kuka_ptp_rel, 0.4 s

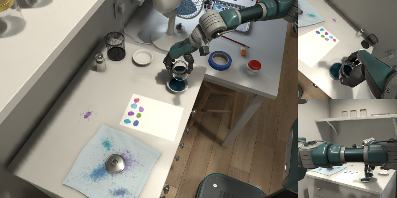R joints 98 76 -100 119 -102 60 -143, 479 -243 86, -16 7 -99, 97 20 -14, 52, tips 15 12 124, 21 77 125, 4 81 125, -13 78 122, -27 75 109. Torso joints 658. Camera 373 377 816, 19 -52 -84, -92 -38 3

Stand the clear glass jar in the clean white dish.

PTP_REL {A1 -2.55, A2 -0.35, A3 1.05, A4 -8.49, A5 3.45, A6 -9.71, A7 1.81}
GRIP(37.1)
SET_torso({t1 1.2})
